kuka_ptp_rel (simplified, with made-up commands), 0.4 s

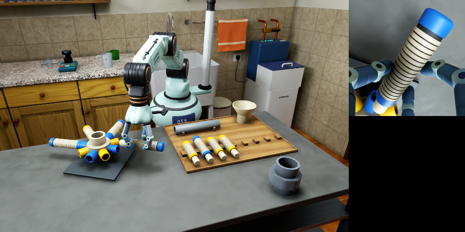R joints 32 49 49 3 71 1, 588 -358 108, 10 -6 -99, 84 -53 12, 39, tips 0 -29 146, 21 15 145, -22 15 145. Torso joints 311. Base. Camera 1357 -486 594, -85 29 -44, 33 94 -2

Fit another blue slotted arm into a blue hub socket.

PTP_REL {A1 0.03, A2 0.06, A3 0.79, A4 0.02, A5 -0.85, A6 -0.08}
GRIP(24.5)
